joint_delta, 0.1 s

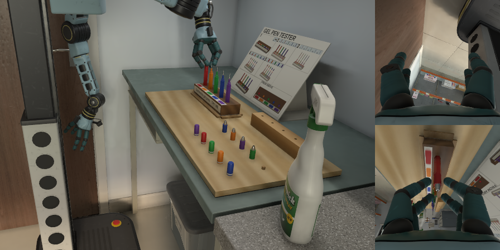R joints 68 2 -84 67 55 -108 57, 491 -44 1059, 5 -42 -91, 99 11 0, 21, tips 19 -19 131, 19 19 131, -19 15 131, -19 -15 131. L joints -13 22 -51 45 -147 49 -46, -20 284 642, -51 8 -86, 27 -93 -25, 112, tips 19 66 131, 19 -66 131, -19 -66 131, -19 66 131. Torso joints 898. Base. Camera 15 -1149 1323, 32 86 -40, 94 -32 5

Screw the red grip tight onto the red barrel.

R502507493516497506478499t500500500i500499500m500503500r500498500 Lr500500500 B500500500
